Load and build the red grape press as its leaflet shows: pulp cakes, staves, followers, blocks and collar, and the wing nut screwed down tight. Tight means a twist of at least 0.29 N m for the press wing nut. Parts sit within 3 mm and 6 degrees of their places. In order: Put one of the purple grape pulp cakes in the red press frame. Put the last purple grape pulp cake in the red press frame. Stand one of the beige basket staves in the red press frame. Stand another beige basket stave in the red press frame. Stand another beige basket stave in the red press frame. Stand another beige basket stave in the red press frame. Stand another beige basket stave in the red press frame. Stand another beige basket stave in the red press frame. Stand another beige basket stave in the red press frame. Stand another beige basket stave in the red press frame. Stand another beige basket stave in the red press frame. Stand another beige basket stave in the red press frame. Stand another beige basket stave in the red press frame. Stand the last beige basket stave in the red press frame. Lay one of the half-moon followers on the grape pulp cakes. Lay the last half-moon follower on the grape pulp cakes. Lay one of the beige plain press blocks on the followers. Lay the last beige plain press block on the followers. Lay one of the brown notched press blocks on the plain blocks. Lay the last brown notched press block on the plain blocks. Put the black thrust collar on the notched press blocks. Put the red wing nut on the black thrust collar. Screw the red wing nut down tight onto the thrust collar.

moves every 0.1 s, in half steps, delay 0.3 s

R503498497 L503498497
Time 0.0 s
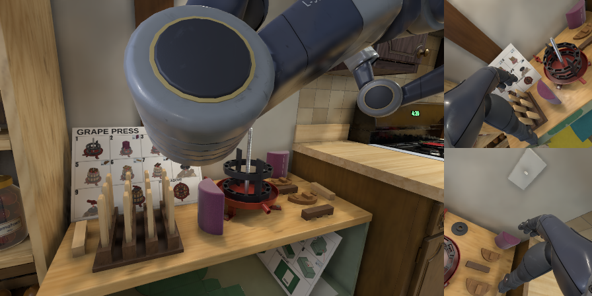C514 R562487449500600500476500597096t515488623i521606624m504606625r487607622l472604602e603496391 L502489361500600500524500403096t515512623i521394624m504394625r487393622l472396602e497499291

hold
R500492500503500503500
R496480501504498505500e508492516
R490470500506498508500e517488530
R486466501508496509500e521484535
R484462500509496511500e527482540
R485464497508496509500e533476546
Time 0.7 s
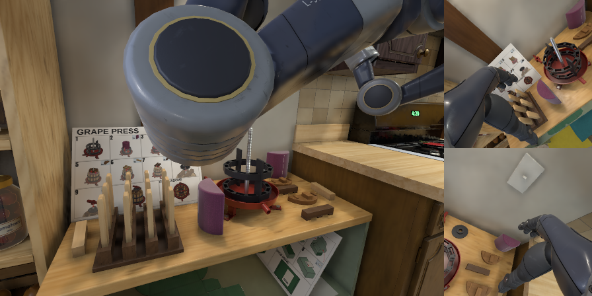C514 R560483450497600503475497597096t515488623i521606624m504606625r487607622l472604602e605495394 L502489361500600500524500403096t515512623i521394624m504394625r487393622l472396602e497499291

R485472494506494508500e541476549
R489482493e543472550
R498494494501496502500e548470549
R503506495499498498500e552472545
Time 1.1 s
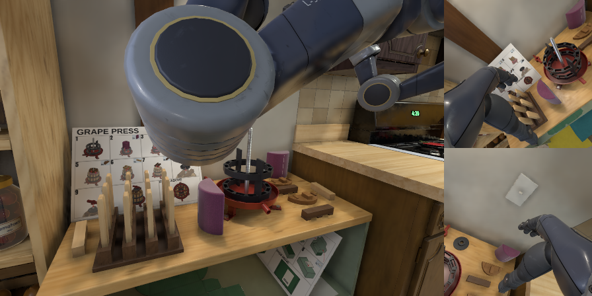C514 R556476450491599509472489595096t515488623i521606624m504606625r487607622l472604602e612490403 L502489361500600500524500403096t515512623i521394624m504394625r487393622l472396602e498499291

R510518497495500497500e553468542
R517530499492504494500e550470536
R521534501491506492500e547474529
R524534501491506492500e542478523
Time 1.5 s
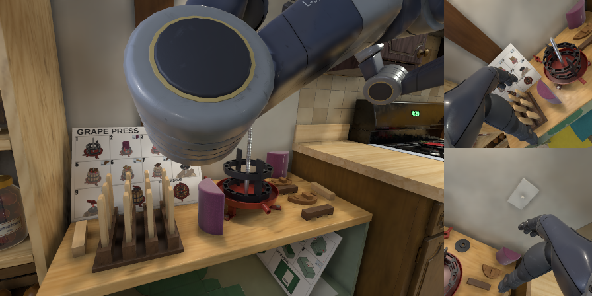C514 R556477449492599508471490595096t515488623i521606624m504606625r487607622l472604602e623484413 L502489361500600500524500403096t515512623i521394624m504394625r487393622l472396602e497499291

R524528501492506494500e535480518
R520522502493504495500e523484512
R514512501496502495500e514488507
hold
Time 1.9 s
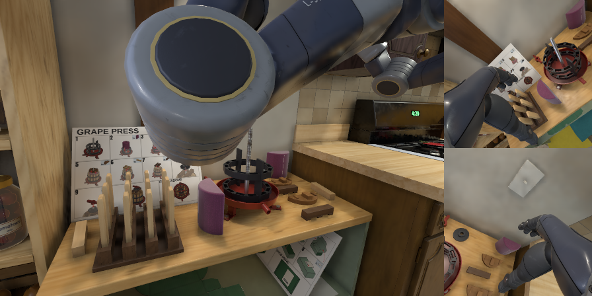C514 R560485449499600502475498597096t515488623i521606624m504606625r487607622l472604602e633479419 L502489361500600500524500403096t515512623i521394624m504394625r487393622l472396602e498499291

hold
hold
hold
hold
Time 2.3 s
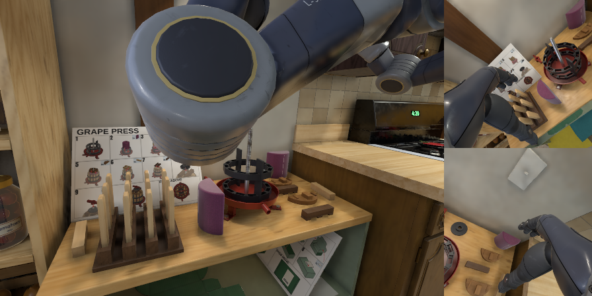C514 R562487450501600500476500597096t515488623i521606624m504606625r487607622l472604602e635477420 L502489361500600500524500403096t515512623i521394624m504394625r487393622l472396602e498499291

R505498496
hold
R505498496
hold
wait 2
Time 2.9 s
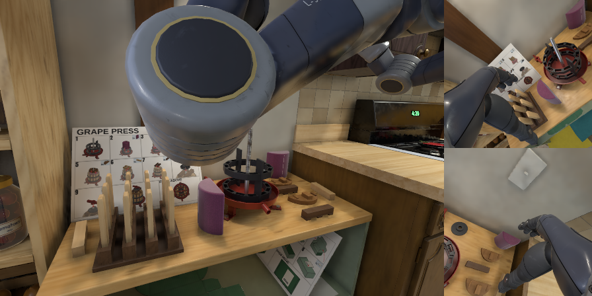C514 R562487449501600500476500597096t515488623i521606624m504606625r487607622l472604602e635478420 L502489361500600500524500403096t515512623i521394624m504394625r487393622l472396602e498499291

L503500497
L502504496499500498500
L502510493497498497500
L502514490498498494500
L504520489496498493500e514510486
L501526486495496491500e519510482
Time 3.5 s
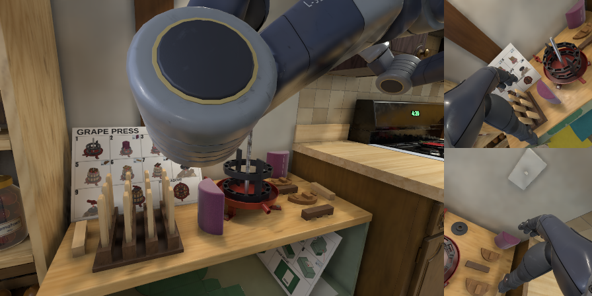C514 R562487449501600500476500597096t515488623i521606624m504606625r487607622l472604602e635478420 L502489361501600499525499403096t515512623i521394624m504394625r487393622l472396602e498499290

L502532483493496488500e522514479
L505536481493496485500e528518480
L509542480493496485500e533520478
L511546478493496482500e538524477
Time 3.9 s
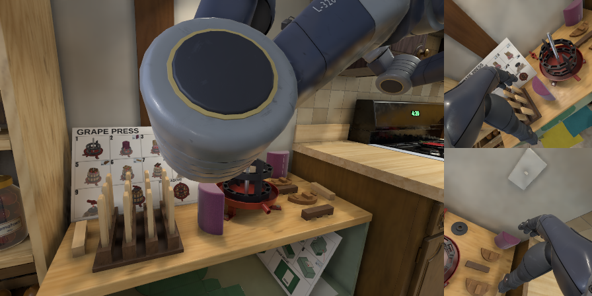C514 R562487449501600500476500597096t515488623i521606624m504606625r487607622l472604602e635478420 L502495358508600496527494404096t515512623i521394624m504394625r487393622l472396602e503502287

L515548477493496479500e541526477
L521552478495494478500e546526477
L526554478495494475500e550528479
L530556480497496474500e556530483
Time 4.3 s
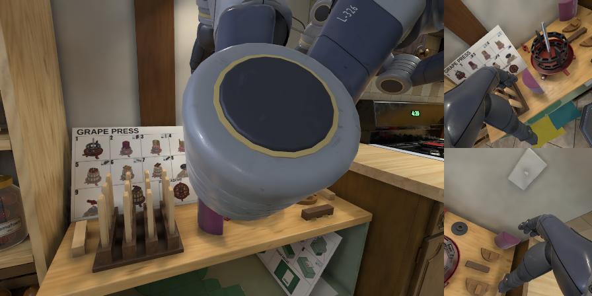C514 R562487449501600500476500597096t515488623i521606624m504606625r487607622l472604602e635478420 L504505354521597491528485405096t515512623i521394624m504394625r487393622l472396602e511508282

L534556482498498473500e559530487
L543554486500498472500e562532490
L548552492503498472500e566532495
L551548499506498472500e568532501
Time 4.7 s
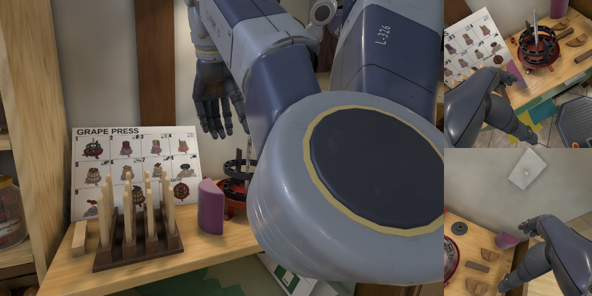C514 R562487449501600500476500597096t515488623i521606624m504606625r487607622l472604602e635478420 L510517350540591489528477407096t515512623i521394624m504394625r487393622l472396602e524515277

L558544507508500472500e569532508
L561538514513500471500e568534517
L562532524516500472500e566534523
L561524533518502475500e562532532
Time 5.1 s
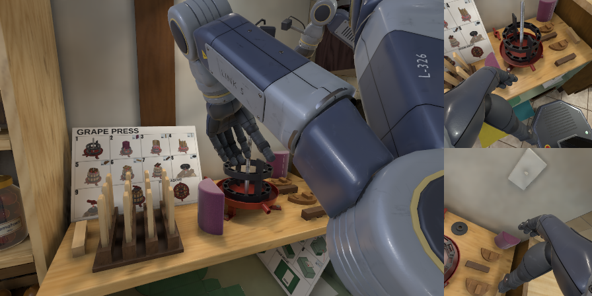C514 R562487449501600500476500597096t515488623i521606624m504606625r487607622l472604602e635478420 L521528349559580492523474406096t515512623i521394624m504394625r487393622l472396602e539522278

L560516541522504477500e560530539
L556506549525504480500e557530547
L551496556527504483500e550530555
L545488561530504486500e542528561
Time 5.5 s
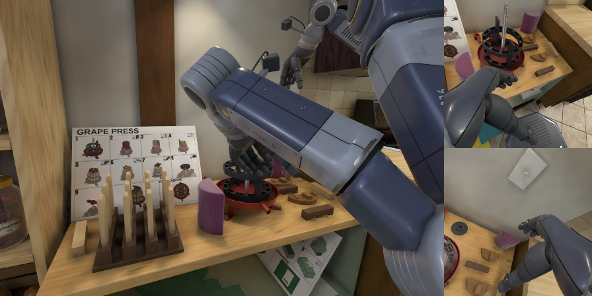C514 R562487449501600500476500597096t515488623i521606624m504606625r487607622l472604602e635478420 L535534356574567501517482403096t515512623i521394624m504394625r487393622l472396602e554529284

L539480566532506489500e533526566
L532470570533506493500e523522569
L523462569533506499500e514520571
L515458568534506503500e503518573
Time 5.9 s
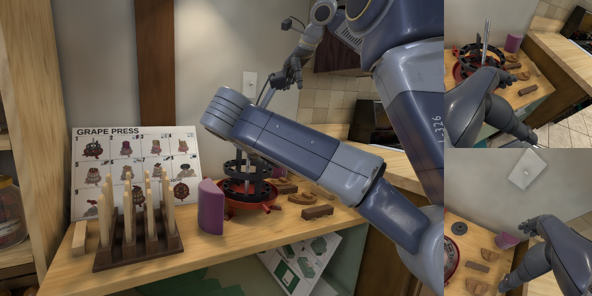C514 R562487449501600500476500597096t515488623i521606624m504606625r487607622l472604602e634478420 L546533369583555511512501401096t515512623i521394624m504394625r487393622l472396602e563535297

L508454563533506509500e493514570
L503450560531506513500e482512566
L496450555531508516500
L489452550529508520500
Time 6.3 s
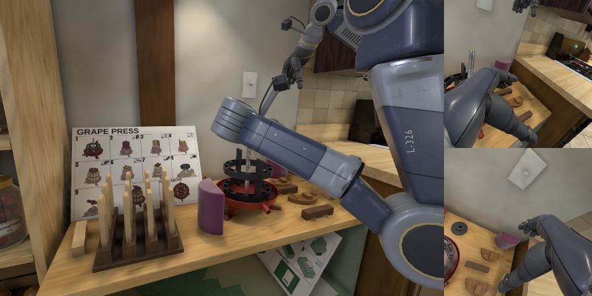C514 R562487449501600500476500597096t515488623i521606624m504606625r487607622l472604602e635478420 L550524385583551520507526404096t515512623i521394624m504394625r487393622l472396602e564539313

L487454544526506522500e455500552
L485458538522506526500e447498539
L478460533520504530500e437494534
L478468526515506531500e435492528
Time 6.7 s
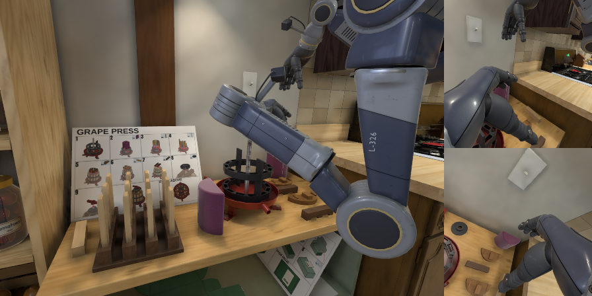C514 R562487449501600500476500597096t515488623i521606624m504606625r487607622l472604602e635478420 L548514398578557527496547412096t515512623i521394624m504394625r487393622l472396602e557540326

L477476522513506531500e434490521
L474484516508504532500e434486511
L472492510504504533500e433482501
L471498506501504533500e432480493
